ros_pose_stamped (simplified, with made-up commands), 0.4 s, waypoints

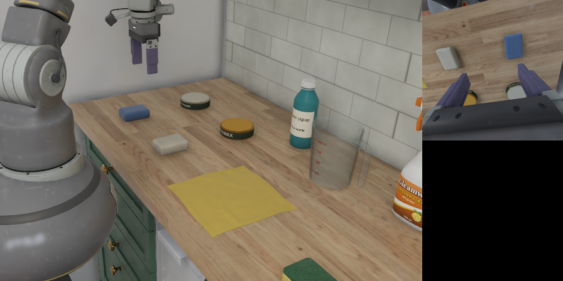R 405 332 193, 0 0 -100, 0 100 0, 94. Camera -113 -864 593, 48 76 -44, 85 -52 3
pose: {position: {x: 0.4048, y: 0.3318, z: 0.1931}, orientation: {x: 0.000, y: -1.000, z: 0.000, w: 0.000}}
gripper: {position: 0.0940}

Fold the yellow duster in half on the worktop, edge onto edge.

pose: {position: {x: 0.3783, y: 0.1859, z: 0.1621}, orientation: {x: -0.004, y: -1.000, z: 0.000, w: 0.000}}
